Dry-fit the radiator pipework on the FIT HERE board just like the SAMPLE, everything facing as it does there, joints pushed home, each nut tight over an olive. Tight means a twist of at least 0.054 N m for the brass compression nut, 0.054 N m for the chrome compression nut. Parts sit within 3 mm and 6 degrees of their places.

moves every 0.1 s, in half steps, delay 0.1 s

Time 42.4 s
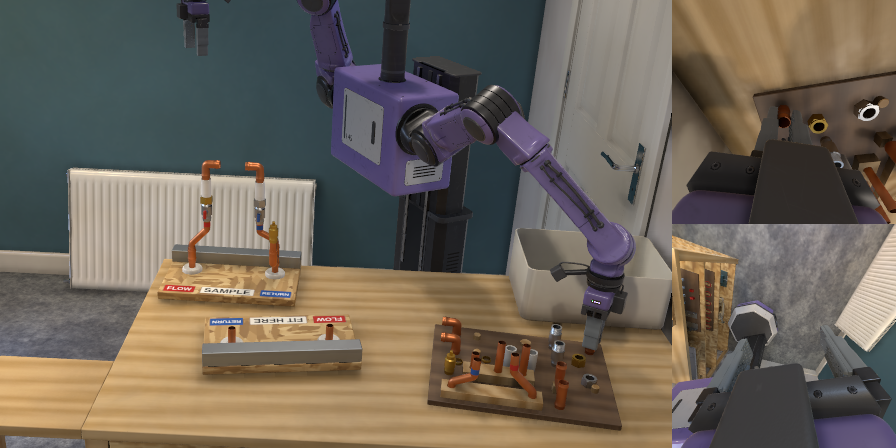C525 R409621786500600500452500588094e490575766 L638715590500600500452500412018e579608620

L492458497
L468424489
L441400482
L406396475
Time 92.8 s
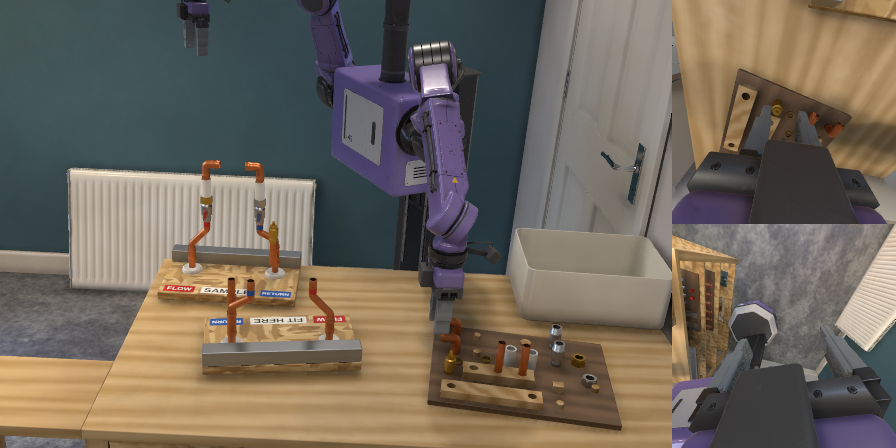C525 R409621786500600500452500588094e490576766 L560698568499600501494499600034e553590633

Le498510489
hold
hold
hold
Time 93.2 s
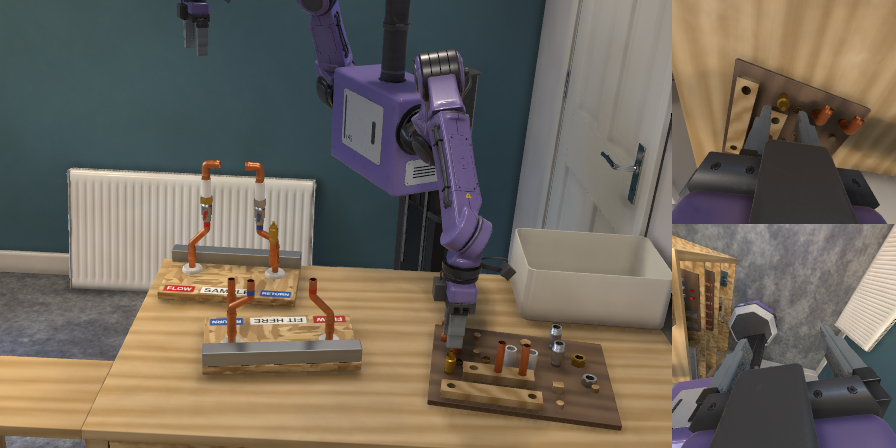C525 R409621786500600500452500588094e490575766 L565702568500600500498500600034e554593630

hold
L501516498
L500534500
L500554500
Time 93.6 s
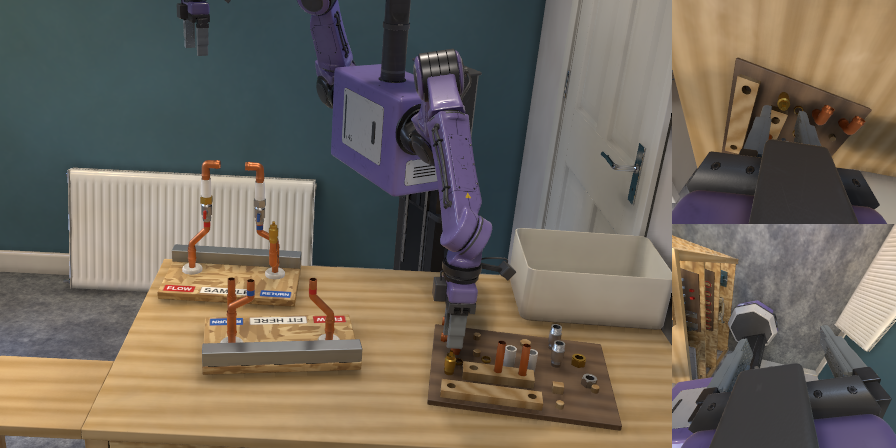C525 R409621786500600500452500588094e490575766 L565703567500600500497500600034e554593630

L500564500
L501558498
L500542500
L500522500
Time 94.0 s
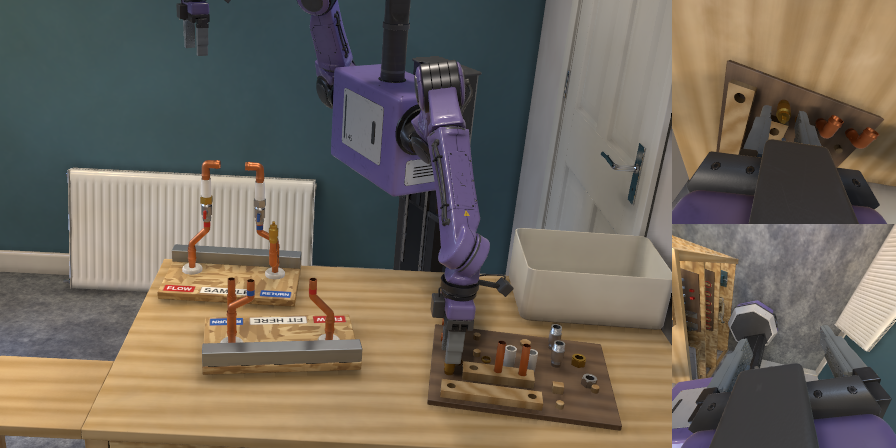C525 R409621785500600500452500588094e490575766 L565713567500600500497500600034e555599625

hold
hold
L500500500
hold
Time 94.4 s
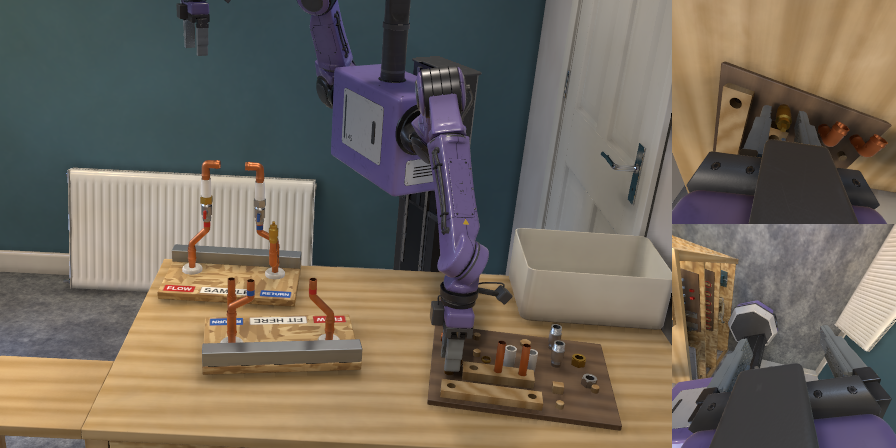C525 R409621786500600500452500588094e490575766 L565715567500600500497500600034e555599624

hold
L500500500500500500466
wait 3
L500494500
L500484500
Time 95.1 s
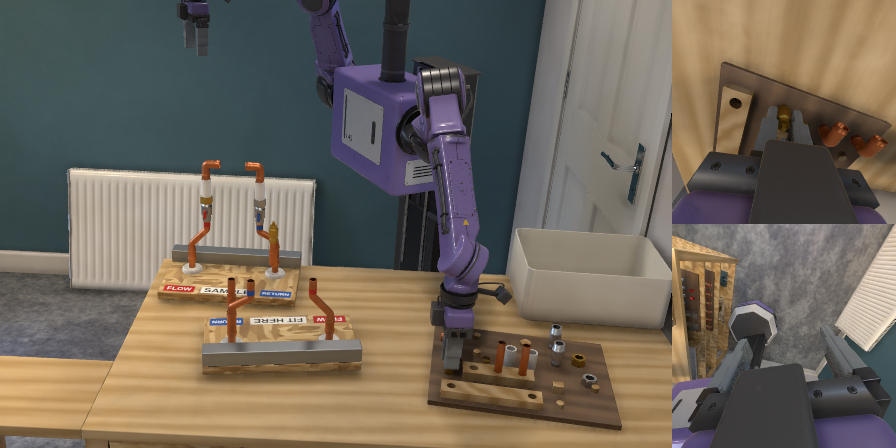C525 R409621786500600500452500588094e490575766 L565715567500600500497500600020e555599624

L497460500
L493432502
L476408505500498500500
L453394510500496500500
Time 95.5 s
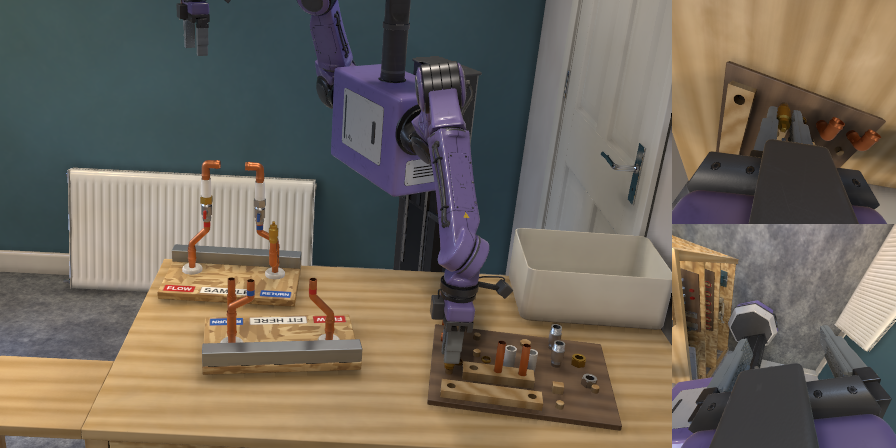C525 R409621785500600500452500588094e490575766 L565710567500600500497500600020e555596627

L423392517501492498500
L397394521501492498500e440456570
L379402525501490498500e433464570
L368412527500490500500e436474567
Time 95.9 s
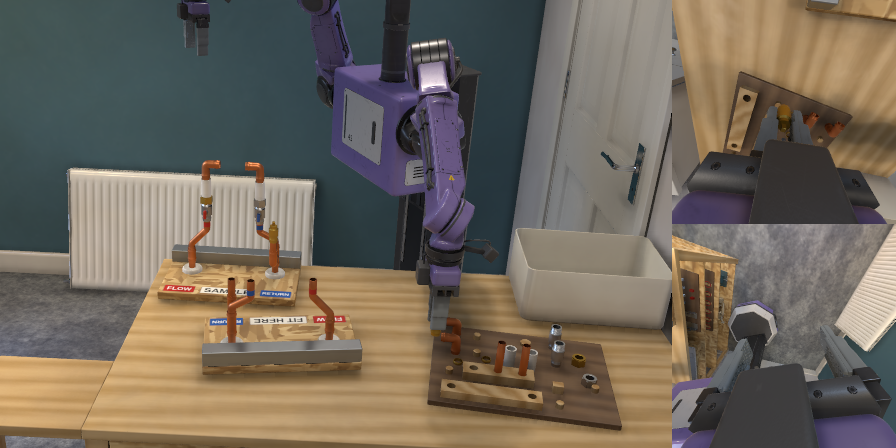C525 R409621786500600500452500588094e490576766 L552691570500600499493501600020e546586640

L363420531502488501500e439480562
L359430530502488501500
L353438531502486501500
L350446531502488501500
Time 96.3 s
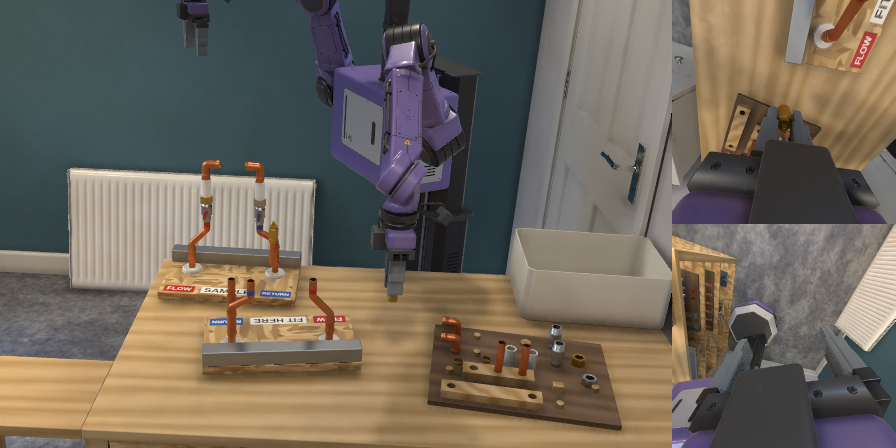C525 R409621786500600500452500588094e490575766 L530678574500600499487501599020e536584649

L346454533502488501500
L343462533502488501500
L343472533500488500500e441528523
L342482532500488500500e438536516
